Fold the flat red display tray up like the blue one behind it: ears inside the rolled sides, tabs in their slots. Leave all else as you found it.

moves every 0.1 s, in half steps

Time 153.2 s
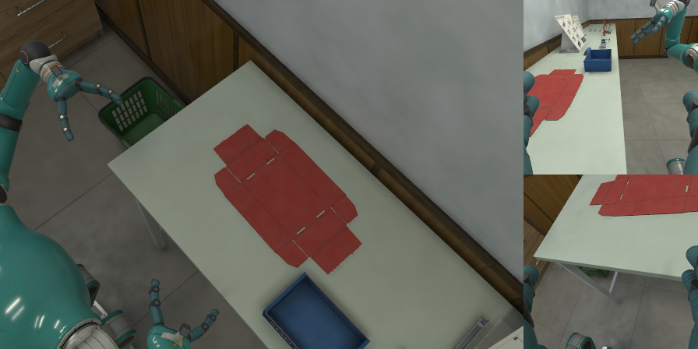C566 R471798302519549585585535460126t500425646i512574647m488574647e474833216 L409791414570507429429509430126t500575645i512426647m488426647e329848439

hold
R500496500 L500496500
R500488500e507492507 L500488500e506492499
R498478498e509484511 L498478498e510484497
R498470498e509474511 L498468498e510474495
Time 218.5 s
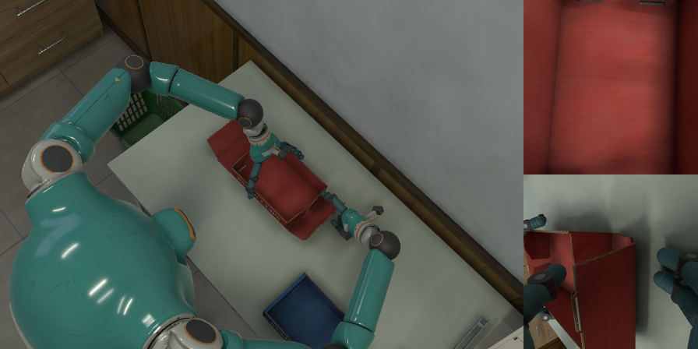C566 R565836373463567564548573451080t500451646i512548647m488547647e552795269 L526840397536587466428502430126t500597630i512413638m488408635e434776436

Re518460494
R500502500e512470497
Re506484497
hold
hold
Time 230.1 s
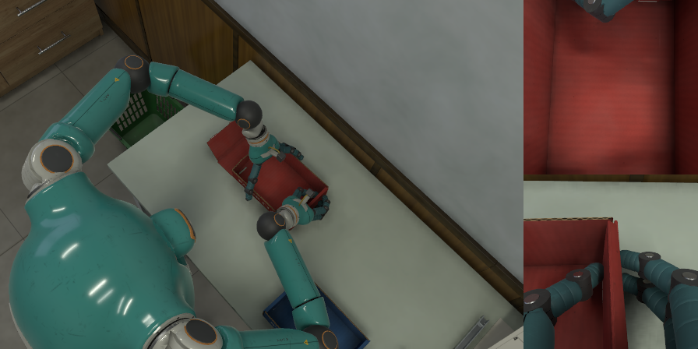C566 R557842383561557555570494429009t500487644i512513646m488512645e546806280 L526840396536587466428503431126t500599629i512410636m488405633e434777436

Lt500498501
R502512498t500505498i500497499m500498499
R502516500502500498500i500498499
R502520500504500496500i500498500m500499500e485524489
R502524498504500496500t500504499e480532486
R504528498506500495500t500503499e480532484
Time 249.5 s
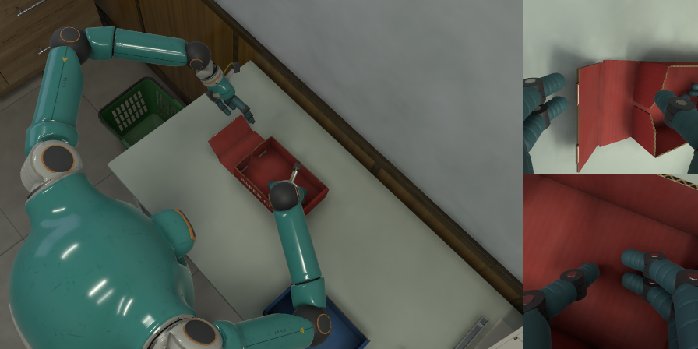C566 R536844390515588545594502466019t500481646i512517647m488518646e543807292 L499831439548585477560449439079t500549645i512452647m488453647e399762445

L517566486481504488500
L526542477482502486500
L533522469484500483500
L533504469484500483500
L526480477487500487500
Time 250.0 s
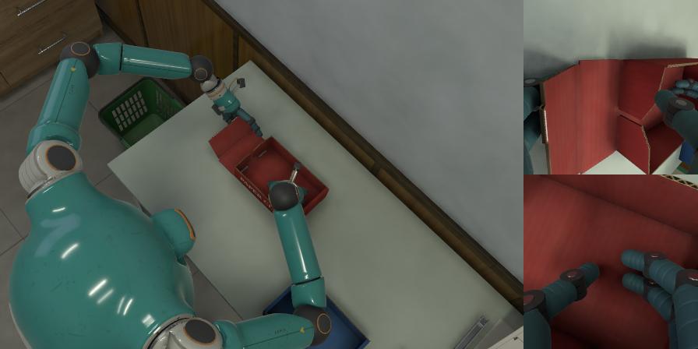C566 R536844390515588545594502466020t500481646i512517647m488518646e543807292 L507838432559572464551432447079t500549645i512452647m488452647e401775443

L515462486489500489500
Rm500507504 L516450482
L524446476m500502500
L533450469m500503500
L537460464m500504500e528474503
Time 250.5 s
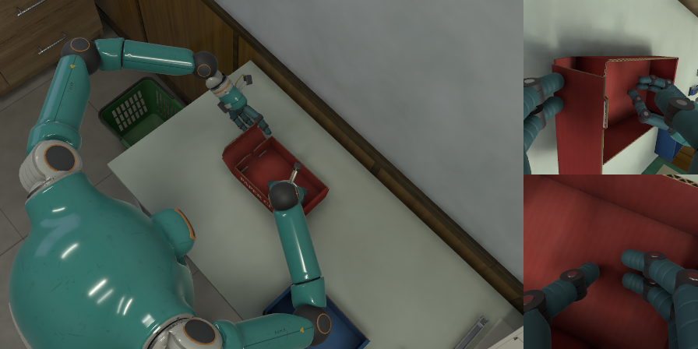C566 R536843390515588545594502466020t500481646i512517647m488518647e543807292 L513824426561569462549429449081t500548645i512451647m488448646e403772444

L537470464m500505500
L533482469498500500500m500506500
Rm500508503 L500504500m500506500
Rm500508503 L465524536
L455544549m500504501
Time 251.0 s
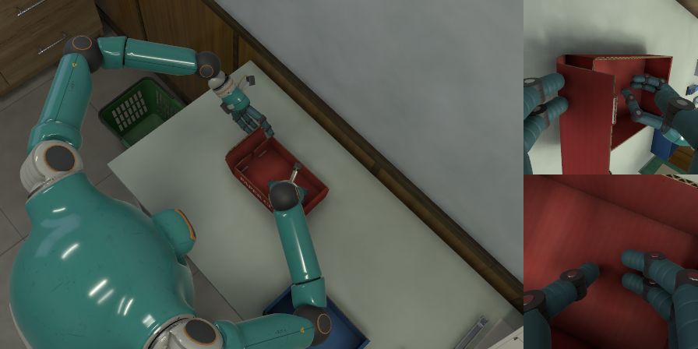C566 R536844390514588545594502466020t500481646i512517647m488518646e543807292 L512824426561569461549429450079t500549645i512452647m488453646e404770444

L466556542
L482562524498500498500m500501501
L493560511m500499500
L498540504498500498500m500497500
hold
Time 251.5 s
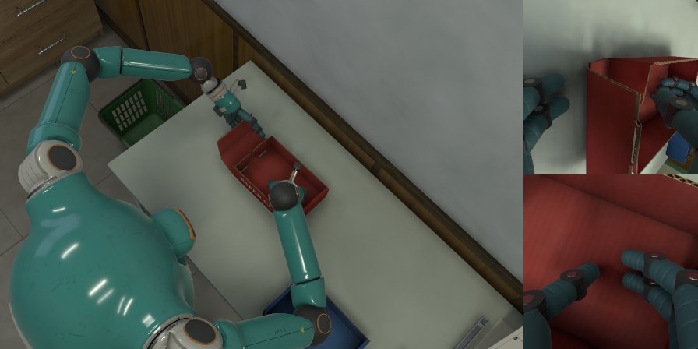C566 R536844390514588545594502466020t500481646i512517647m488518646e543807292 L508837430562567460548427451079t500549645i512452647m488454647e401779443

hold
hold
L517494486495496492500m500499500
L529488473490494485500
L524482478488496483500
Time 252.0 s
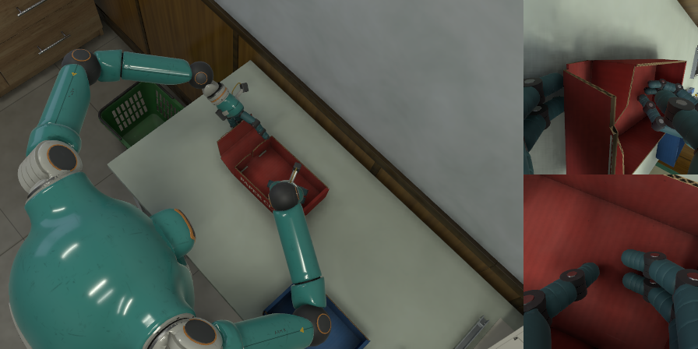C566 R536844390514588545594502466020t500481646i512517647m488518646e543807292 L512835427568561459543422456079t500549645i512452647m488452647e401781442

L513474489486500485500
Rm500508504 L507472493484500485500
L509474493484500485500e491516495
L511478491487500487500
L513480489487500487500
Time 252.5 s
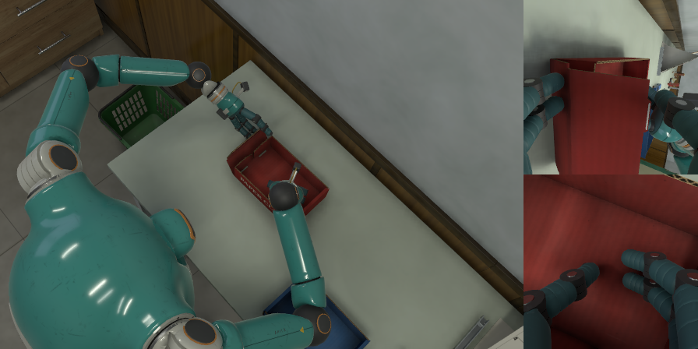C566 R536844390514588545594502466020t500481646i512517647m488518647e543807292 L514828424575546452533412466081t500549645i512451647m488449647e399786441

L513486489487500487500m500504500
L515488488487500489500
L515490486491500493500m500506500
L517494484t500497500i500504500m500501500
L511502491502500500500t500496500i500503500m500504500
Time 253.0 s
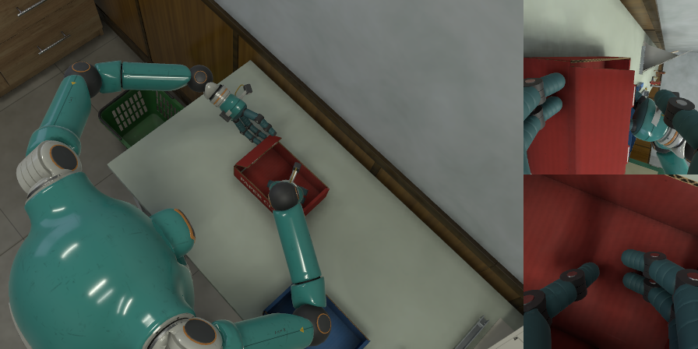C566 R536843390515588545594502466020t500481646i512517647m488518647e543807292 L517825421578537449527407473081t500548645i512452647m488448646e400790439

L508510495502498502500t500487500i500510500m500512501
L504516498502498502500t500476497i500518498m500522500
L504516498504498504500t500473495i500521497m500525499
Rm500507503 L508514495509496507500t500469490i500526494m500532495
L511510491515494511500t500480493i500521495m500529495
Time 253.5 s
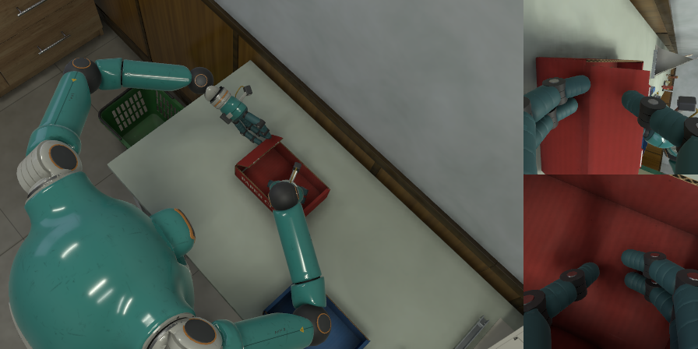C566 R536843390515588545594502465021t500481646i512517647m488521647e543807292 L517828422577545455532412466024t500514639i512479643m488466645e400787440

R500520498500500504500 L509508489517494512500t500516505i500493503m500506501
Rm500503503 L507508489520494514500t500522508i500486505m500501503
Rm500501502 L507510491524492516500m500498503
Rm500500502 L507514491526490518500t500507502i500495501m500500502
Rm500499502 L507512493528488517500t500502500
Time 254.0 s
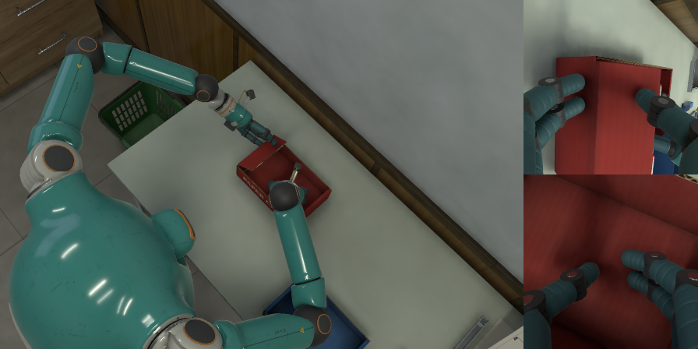C566 R536843390515588545594502466022t500481646i512517647m488523648e543807292 L519830419571564472547427451045t500532646i512469647m488469647e406770444

Rm500498501 L505512491530490515500t500499500i500502500m500502500
Rm500498501 L505512491529492513500m500503500e522504498
Rm500497501 L505514491531492513500t500497500i500503500e507578491
Rm500497501 L504516496533490513500t500494499i500504499m500506499e506612481
Rm500496501 L504516498533488513500e518606474
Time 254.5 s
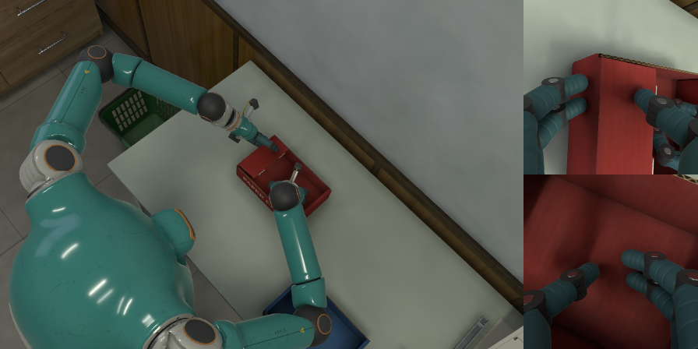C566 R537843390515588545594502466022t500481646i512517647m488522647e543807292 L519833418564577498559450437040t500529645i512473647m488471647e411777442

Rm500495501 L504518500533490511500t500494499i500504499m500507499e525582473
L502520500533492511500t500495499i500503499e530562475
Rm500494500 L500520500533492511500i500503500e532550475
L500520502531492509500t500495499i500503500m500505499e532542475
Rm500494500 L498520504529494505500e522536478
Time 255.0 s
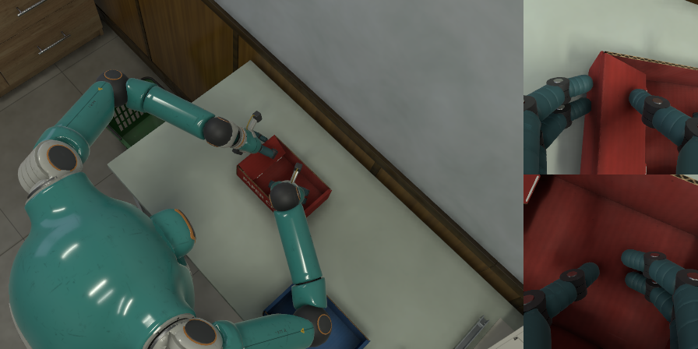C566 R537843390515588545594502466021t500481646i512517647m488521647e543807292 L520836418557578525567474430031t500524644i512477646m488476646e419793436

Rm500493500 L495520507524494502500t500496500i500502500e510532481
L495520507522496500500i500502500m500503500e502536480
L495520507522496500500t500497500i500502500m500503500e500542478
Rm500493499 L499522506524498500500i500502500m500503500e501546474
Rm500492499 L503524508526500499500t500497500i500502500m500503500e501544474
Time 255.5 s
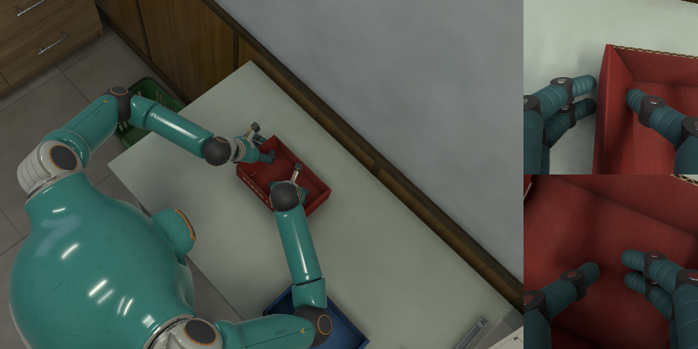C566 R537843390515588545594502466020t500481646i512517647m488519647e543807292 L519840419557571542568489428024t500522644i512480646m488480646e420803430

L503518510522502500500t500496499i500503499m500503499e500532478
L501512506514504503500t500495499i500504499m500504499e499520486
L500508504508502503500t500494499i500504499m500506499e499510492
Rm500501502 Lt500494499i500504499m500506499
Rm500502502 Lt500494498i500505499m500507498
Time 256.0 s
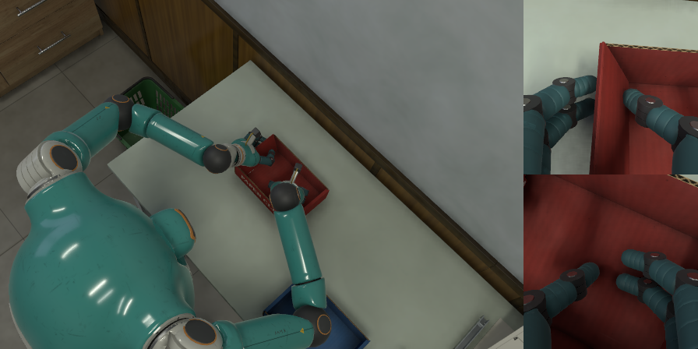C566 R536844390514588545594502466017t500481646i512517647m488512645e543807292 L519842420557567548567496426020t500519644i512481645m488481646e420808427

Rm500503502 Lt500493498i500507499m500508498
Rm500505503 Lt500492497i500507498m500509497
Rm500506503 Lt500491497i500508498m500509498
Rm500507503 L500506502t500490497m500510498
Rm500507503
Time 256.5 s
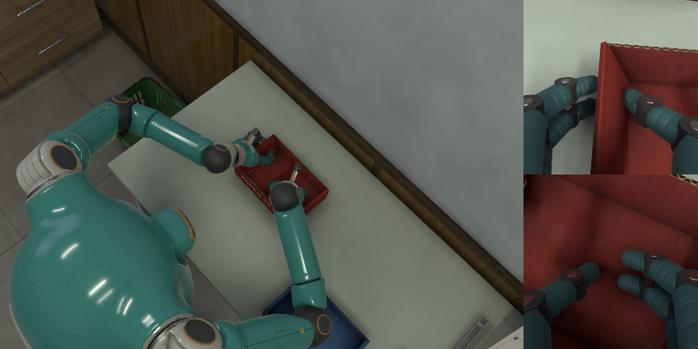C566 R536844390514588545594503466018t500481646i512518647m488514645e543807292 L519842420557567548567497426018t500518644i512483646m488482646e420808426

Rm500508504 Lt500488496i500509497m500511497
Rm500509504 Lt500487495i500510497m500512496
Rm500509504
Rm500510504 Lt500486494i500511496m500514495
Rm500511504
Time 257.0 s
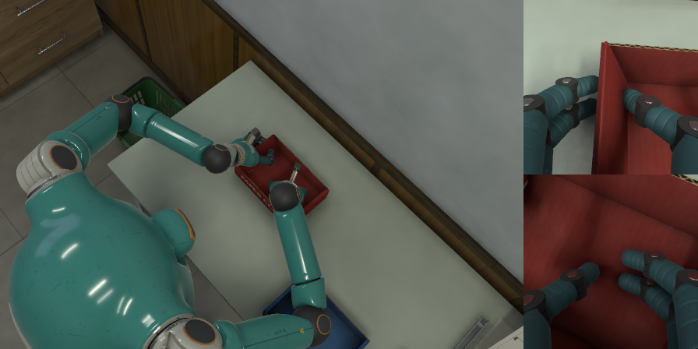C566 R536844390514588545594503466018t500481646i512518647m488514645e543808292 L519842420557567548567497426017t500517644i512484645m488483646e420808426

Rm500512504 L505506506504506498500t500484493i500512495
L509508513511516491500t500483493i500513496m500514495e470516497
Rm500512505 L510510515515516488500t500485494i500511496m500512496e463528488
Rm500512505 L503514512517508490500t500488496i500508498m500509498e474530482
L503518508516502494500t500490496i500505498m500506499e486528481
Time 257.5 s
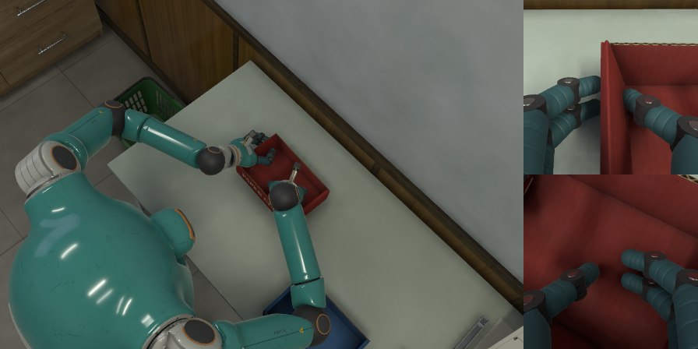C566 R536844390514588546594503466019t500481646i512517647m488517646e542807292 L520842422565558549560500420015t500518644i512485645m488486644e415812425

Rm500512504 L501520506512498499500t500491497i500504499m500504500e494526480
L501524506510496499500t500492498m500503500e494528479
L499526508510496497500t500493498i500504499e491530475
L499528508512494495500t500494498i500503499e489532473
L499530508512492495500e491534471
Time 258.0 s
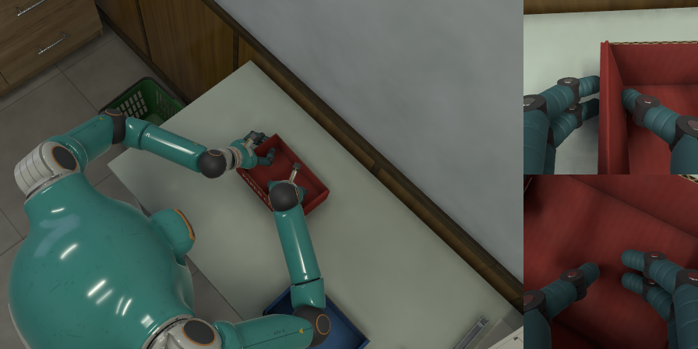C566 R536843390514588546594503466019t500481646i512518647m488517647e542807292 L520842422563557553561505421014t500517644i512485645m488486645e415816421

Rm500512504 L497534508511492493500t500494498i500504499m500503499e489536469
L497534508511492491500e485536469
Rm500513503 L497534508e483532472
Lm500503500e482524480
Lt500498500
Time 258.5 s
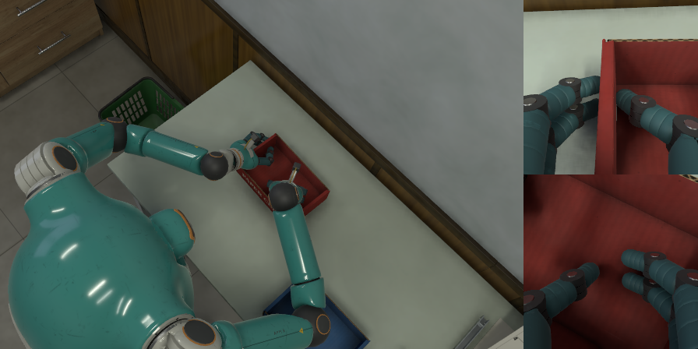C566 R535844390514588546594503466020t500481646i512517647m488518646e542808292 L520843422561557555563506423008t500512643i512486645m488488645e416820417

Li500503500
hold
Rm500513504 L499522506509498491500t500490496i500509497m500509497
L499510506505498493500t500480489i500517492m500517492e486522479
L499504506503498494500t500474484i500522489m500522489e485524475
L501502506
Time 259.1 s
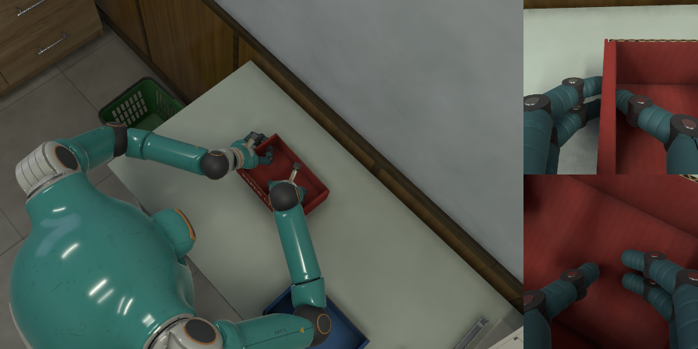C566 R536844390514588546594503466020t500481646i512518647m488518646e543808292 L519843422560559555564506424003t500510643i512489644m488490645e415823414

L501506506t500474484i500522490m500522489
L498512504507500491500
Rm500514505 L498516504507500491500
L500522504507500491500e480518482
L500526504509500491500e477526474
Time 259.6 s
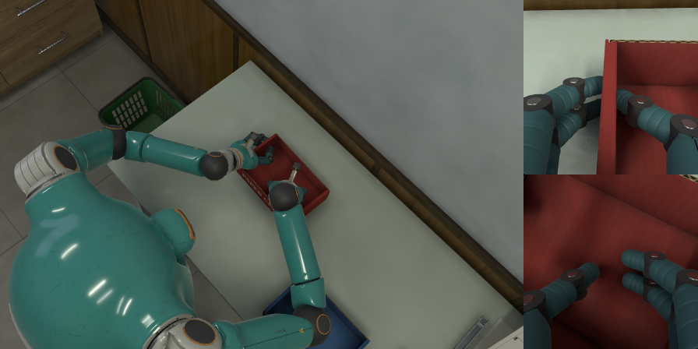C566 R535843390514588546594503466020t500481646i512517647m488518647e542807292 L519843422561557555565505424003t500510643i512489645m488490645e415824413

L498528504e477526474
L499530506509500489500e476524478
hold
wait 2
Lt500479488i500518491m500518491
L499528506t500484492i500513494m500513494
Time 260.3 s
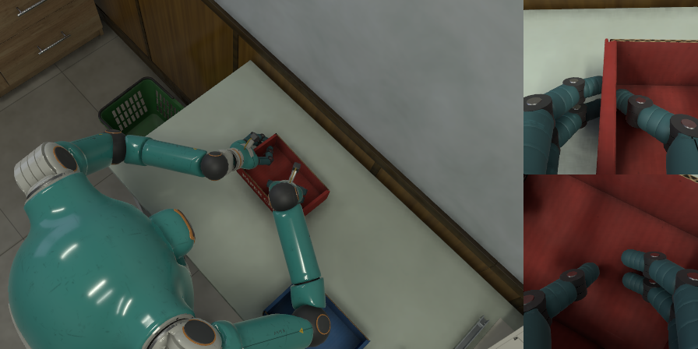C566 R535843390514588546594503466020t500481646i512518647m488518647e543808292 L519843422561558555564505424003t500510643i512489645m488490645e415826410

Lt500490496i500509497m500509497
L501530506511500489500t500493498i500507498m500507498
L501532506t500494498i500505498m500505498
L499532506511500489500t500496499i500504499m500504499
Rm500513503 Lt500497499i500504499m500503499
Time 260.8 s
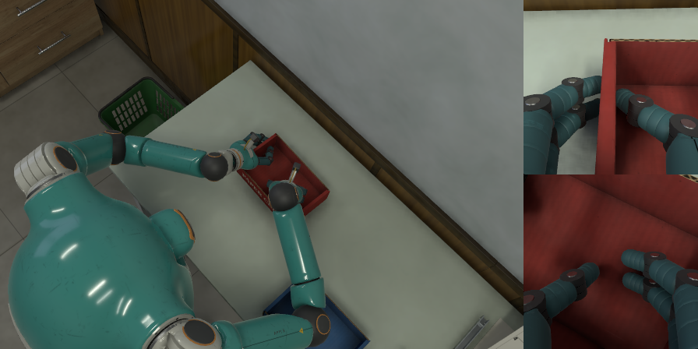C566 R535843390514588546594503466020t500481646i512518647m488518647e543808292 L519843422561557555564505424005t500511644i512488646m488489646e414826410

L499534506i500503499
Lt500498499m500503499
Li500503499
L499532506t500499499i500503499m500502499
hold
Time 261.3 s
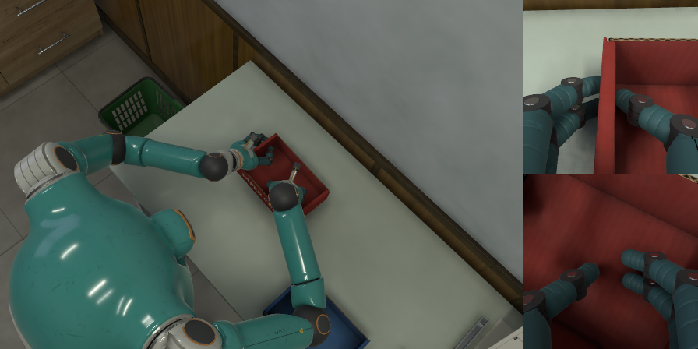C566 R535844390514588546594503466020t500481646i512518647m488518646e543808292 L519844422561557555564505424006t500511644i512487646m488488646e414826410

hold
Lt500499500
L499524506507500491500i500501500m500501500
L500508504504500496500t500499500i500501500m500501500
L502498502502498498500t500501500i500499500m500499500
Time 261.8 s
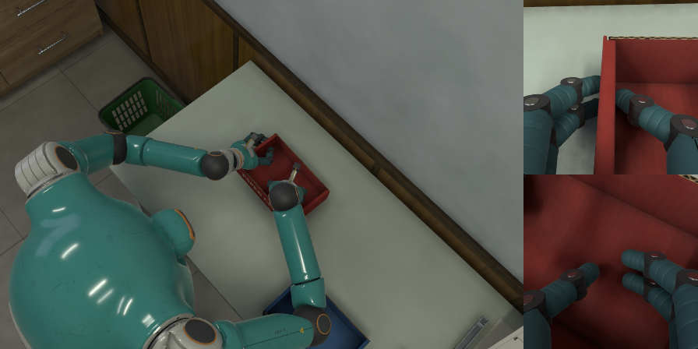C566 R536844390514588546594503466020t500481646i512518647m488518646e543808292 L519844422559559555565505424007t500512644i512487646m488488646e415826410

Rm500514504 L502496502504500496500t500503500i500497500m500497500
Lt500504500i500496500m500496500
Rm500514505 Lt500507500i500494500m500493500
Lt500507501i500494500m500493500
Lt500506501
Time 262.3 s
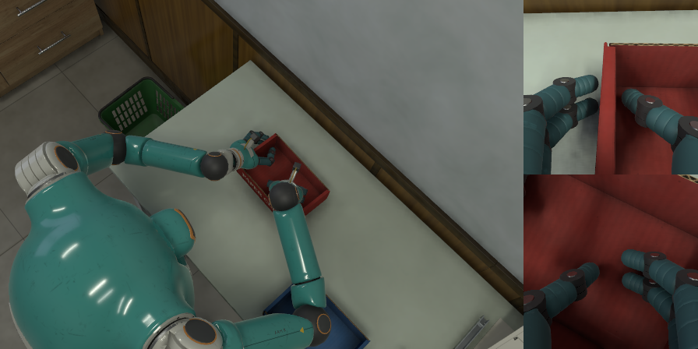C566 R535843390514588546594503466020t500481646i512517647m488518647e543808292 L520843423561556556564505424022t500519644i512480646m488481646e415826410

Rm500515504 Lt500504501
Lm500498501
R504512498498504502500t500497500i500504500m500518504 L500492500496500500500t500505501i500496501m500496501
R504494500498508502500m500519503 L500462500490500499500e509488511
R506466499502510500500t500494500i500506500m500522502 L496432500487500495500t500507500i500493500m500493500e512480519
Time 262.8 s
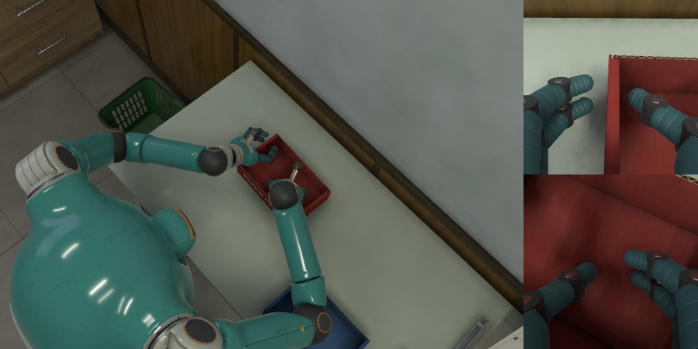C566 R536842390515588545593503463030t500479646i512521647m488531650e543807293 L519836423562558553565501424032t500525646i512476647m488476647e415825411

R508430495514508495500t500496500m500510500 L488414499487500493500e508478521
R512414483521508492500t500494500i500506500m500497498 L468412499487500493500t500506500i500494500m500494500e498482520
R525418467525508489500t500495500i500505500m500492497 L444420502487500495500t500506500i500494500m500494500e478486522
R538428454527510487500t500492500i500508500m500496498 L428436503487500495500t500507500i500493500m500494500e462490520
R549432443529510487500 L424448504489500495500t500506500i500494500m500494500e451492517
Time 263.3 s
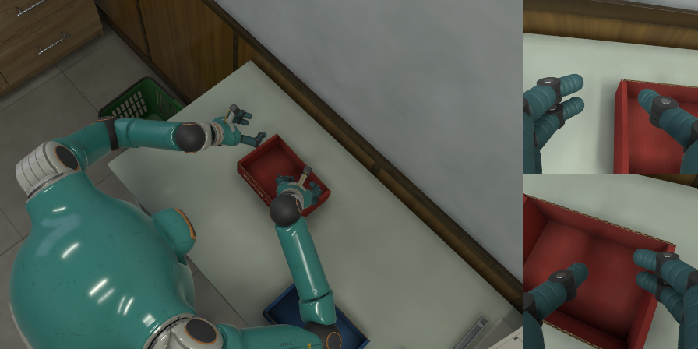C566 R543819383527574561590503456043t500470646i512529647m488531647e547803283 L506814423566559546564488424050t500534645i512467647m488467647e412821417

R556444436527510487500t500494500i500507500m500504500 L438464504494500497500
R563458429525510487500t500494500i500506500m500505500e503492391 L468484501
R554474440519508490500e497492406
R527490469510504495500e495496450
Re499500488
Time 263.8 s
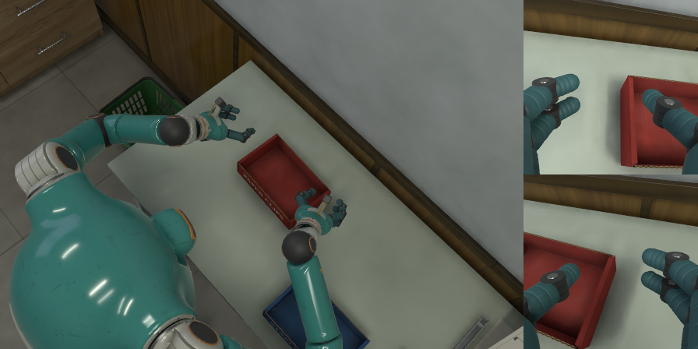C566 R555809369537560571587504451055t500463646i512535647m488536647e548801260 L500810423566559545564486424055t500537645i512465647m488464647e406820419

hold
hold
hold
hold
R502504500 L500506500
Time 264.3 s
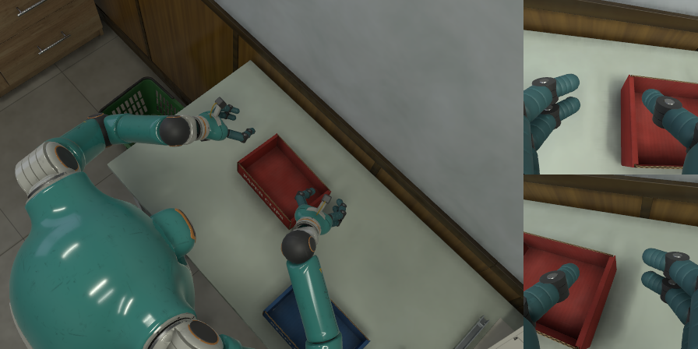C566 R555809369537560571587503451056t500463646i512536647m488536647e548801260 L500810423566560545564486424055t500537645i512465647m488464647e406820419

hold
hold
L500502498
hold
hold
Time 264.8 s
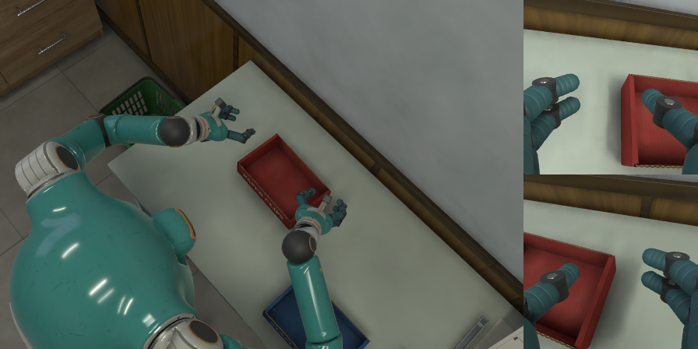C566 R555810369537560570587503451056t500463646i512536647m488536647e548801260 L500811423566560545564486424055t500537645i512465647m488464647e406820419

hold
hold
hold
hold
hold
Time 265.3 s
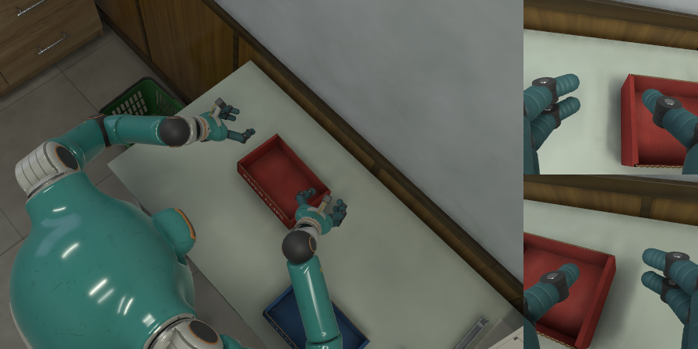C566 R555810369537560570587503451056t500463646i512536647m488536647e548801260 L500811423566560545564486424055t500537645i512465647m488464647e406820419

done
